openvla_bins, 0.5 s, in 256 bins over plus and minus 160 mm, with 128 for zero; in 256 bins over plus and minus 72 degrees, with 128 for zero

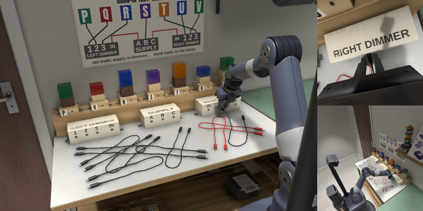R 315 4 1283, -9 65 75, 95 -18 27, 24. Base. Camera 621, -5 -90 -43

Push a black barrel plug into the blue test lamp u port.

156 96 87 129 146 137 55 128 128 128
